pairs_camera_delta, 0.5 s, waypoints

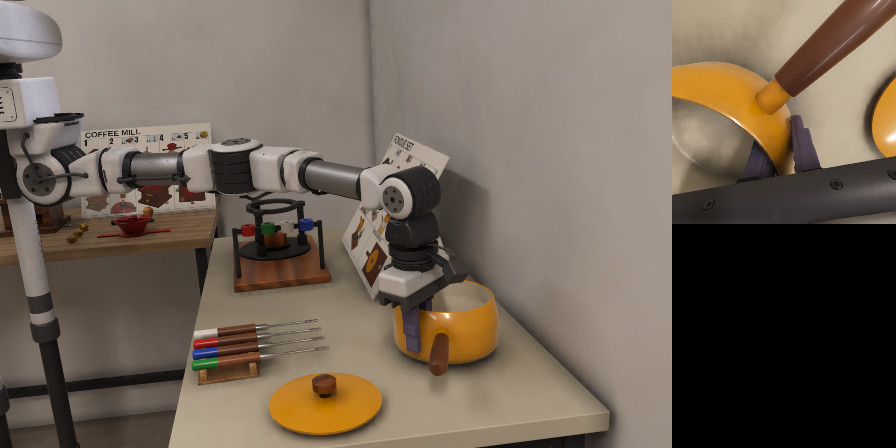R 122 170 920, 9 95 30, -68 28 -68, 16. Base. Camera 445, -6 -97 -25

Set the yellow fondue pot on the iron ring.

position x=+0 y=+0 z=+0 rotation rx=-0.2 ry=-0.6 rz=-0.3 grip=-16 | base forward=+0 left=+0 turn_left=+0.0
